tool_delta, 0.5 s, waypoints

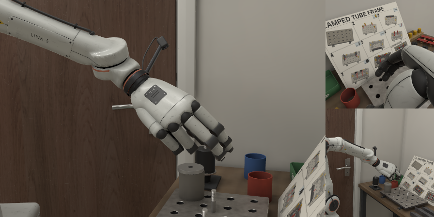R 103 240 888, 61 75 25, 37 1 -93, 72, tips 21 20 176, 34 113 178, 9 113 178, -14 57 94, -30 55 84. Camera 388, 0 18 98, 100 1 0

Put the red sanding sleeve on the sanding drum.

R542515585518497479500t501500501i500501500m500500500r500500500l500500500
